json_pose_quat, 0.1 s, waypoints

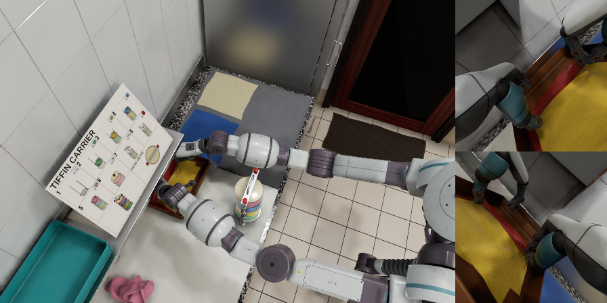R 1106 -101 40, 43 0 -90, 83 40 40, 0, tips 21 44 152, 31 58 153, 6 56 153. L 1125 81 54, 29 -1 -96, -91 32 -28, 81, tips 22 -7 153, 30 -108 154, 6 -108 154. Base. Camera 567 585 1519, 20 -47 -86, -92 -39 0
{"right": {"position": [1.106, -0.101, 0.040], "rotation": [0.183, 0.536, 0.815, 0.123], "gripper": 0.000, "thumb": [0.021, 0.044, 0.152], "index": [0.031, 0.058, 0.153], "middle": [0.006, 0.056, 0.153]}, "left": {"position": [1.125, 0.081, 0.054], "rotation": [0.116, -0.577, 0.804, -0.088], "gripper": 0.081, "thumb": [0.022, -0.007, 0.153], "index": [0.030, -0.108, 0.154], "middle": [0.006, -0.108, 0.154]}, "base": [0.000, 0.000, 0.000]}

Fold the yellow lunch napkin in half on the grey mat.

{"right": {"position": [1.108, -0.101, 0.040], "rotation": [0.181, 0.537, 0.815, 0.121], "thumb": [0.024, 0.063, 0.145], "index": [0.029, 0.046, 0.147], "middle": [0.006, 0.052, 0.150]}, "left": {"position": [1.128, 0.081, 0.053], "rotation": [0.114, -0.575, 0.806, -0.086], "middle": [0.006, -0.109, 0.154]}}
